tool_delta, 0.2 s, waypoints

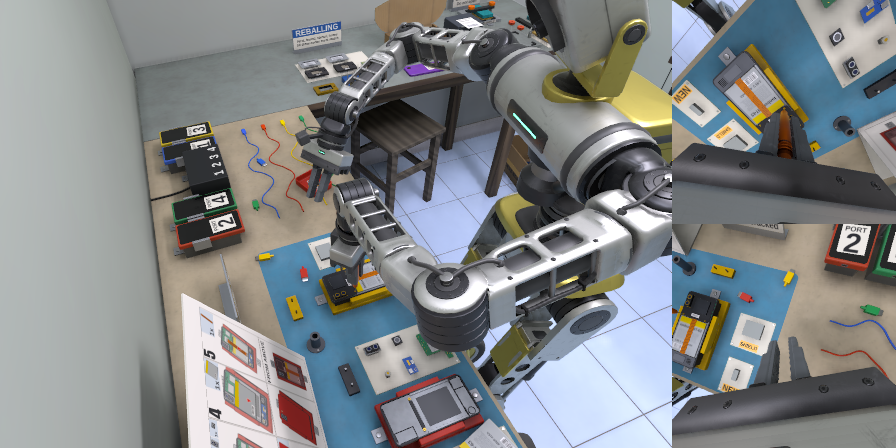R -73 706 799, -32 87 -38, -77 0 64, 14. L 15 725 573, 0 100 0, -49 0 -87, 14. Base. Camera 1615, -2 71 70, 100 3 0

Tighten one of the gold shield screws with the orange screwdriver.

R500500500500499501500 L500500500500500402486 B500500500
